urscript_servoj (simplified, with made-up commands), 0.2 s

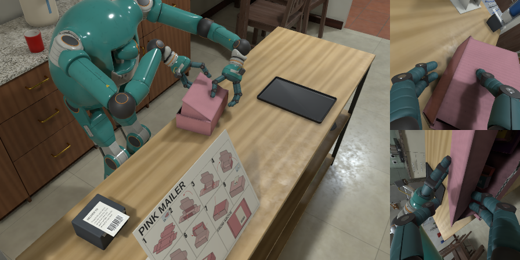R joints 87 35 -60 126 -150 91 71, 486 60 122, 71 34 -62, -55 -28 -78, 56, tips 0 -37 145, 12 38 147, -12 35 146. L joints 75 45 -39 77 -74 66 -104, 596 41 80, 6 -80 -60, -73 -44 52, 73, tips 0 49 145, 12 -41 146, -12 -41 146. Torso joints 434. Base. Camera 1074 -1046 995, -36 64 -68, 87 49 0
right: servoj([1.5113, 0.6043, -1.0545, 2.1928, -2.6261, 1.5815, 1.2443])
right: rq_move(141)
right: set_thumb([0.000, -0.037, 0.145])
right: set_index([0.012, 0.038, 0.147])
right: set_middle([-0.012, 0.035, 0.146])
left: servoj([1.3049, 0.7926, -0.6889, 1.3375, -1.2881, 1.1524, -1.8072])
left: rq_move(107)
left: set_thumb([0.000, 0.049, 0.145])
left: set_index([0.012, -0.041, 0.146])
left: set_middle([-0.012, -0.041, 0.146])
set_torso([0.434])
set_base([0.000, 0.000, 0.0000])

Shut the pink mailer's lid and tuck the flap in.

right: servoj([1.5042, 0.6043, -1.0579, 2.1911, -2.6317, 1.5761, 1.2439])
right: rq_move(144)
right: set_index([0.012, 0.033, 0.147])
right: set_middle([-0.012, 0.036, 0.146])
left: servoj([1.3023, 0.7915, -0.6977, 1.3479, -1.3106, 1.1393, -1.8175])
left: rq_move(134)
left: set_thumb([0.000, 0.039, 0.145])
left: set_index([0.012, -0.035, 0.146])
left: set_middle([-0.012, -0.035, 0.146])
set_base([0.000, 0.000, -0.0001])
